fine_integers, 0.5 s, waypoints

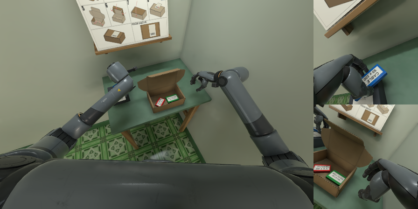R 573 -219 939, 3 25 -97, 89 43 14, 36, tips 17 20 124, 26 73 125, 6 73 124, -13 40 67. L 597 241 926, 11 -1 -99, -74 -67 -7, 41, tips 16 -17 124, 26 -76 125, 6 -72 124, -13 -42 57. Base. Head 2 58. Camera 119 2 1446, 53 2 -85, 3 -100 0
57286,-21870,93884,-15819,-25636,-3499,3610,1672,2029,12378,2587,7273,12488,560,7305,12438,-1312,4041,6668,59714,24131,92585,-28355,12715,-1593,4095,1623,-1653,12353,2615,-7560,12477,560,-7237,12438,-1349,-4219,5683,0,0,0,318,10157

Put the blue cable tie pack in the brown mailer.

57278,-21865,93906,-15832,-25647,-3502,3700,1668,1998,12386,2640,7274,12487,560,7310,12435,-1314,4041,6677,47472,16406,92351,-27062,15688,-1546,2622,1842,-3556,12035,2514,-6647,12342,560,-6292,12150,-1325,-4139,5729,6,2,2,299,10146
